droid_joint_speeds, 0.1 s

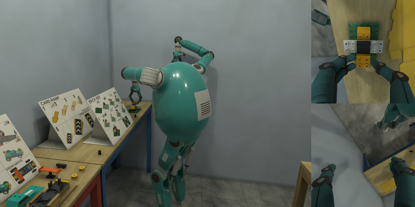R joints -53 108 98 107 -61 113 123, 294 -414 380, 0 1 -100, 0 100 1, 126, tips 0 -75 146, 12 74 147, -12 74 147. L joints 104 8 -86 49 -82 79 85, 517 -108 79, -1 -1 -100, 92 40 -1, 35, tips 0 27 145, 12 -26 146, -12 -25 146. Torso joints 467. Base. Camera -854 1237 568, 62 -74 -26, -76 -65 2

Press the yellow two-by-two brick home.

[0.00, 0.00, 0.00, 0.00, 0.00, 0.00, 0.00, 0.00, 0.000, 0.000, 0.000, 0.000, 0.000, 0.000, 0.000, 0.000, 0.000, 0.02, 0.01, 0.01, 0.02, 0.01, 0.01, 0.01, 0.71, 0.000, 0.000, 0.000, 0.000, 0.000, 0.000, 0.000, -0.016, 0.002, 0.000, 0.000, 0.000, 0.00]
